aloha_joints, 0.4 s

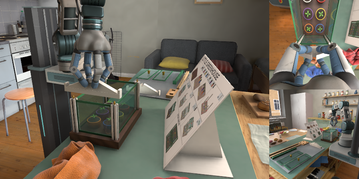R joints 71 -35 20 86 15 68 -11, 432 -447 1022, 1 -13 -99, 76 -64 9, 26, tips 0 -23 156, 22 0 157, 0 22 156, -22 0 156. Torso joints 578. Base. Camera 795 -989 1234, -35 87 -35, 93 38 1
[1.242, -0.610, 0.343, 1.508, 0.269, 1.190, -0.184, 0.16, 0.000, -0.023, 0.156, 0.022, 0.000, 0.157, 0.000, 0.022, 0.156, -0.022, 0.000, 0.156, 0.578, 0.000, 0.000, 0.000]

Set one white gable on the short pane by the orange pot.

[1.244, -0.615, 0.344, 1.523, 0.260, 1.172, -0.171, 0.07, 0.000, -0.007, 0.148, -0.005, 0.000, 0.141, 0.000, -0.004, 0.141, 0.003, 0.000, 0.141, 0.578, 0.000, 0.000, 0.000]
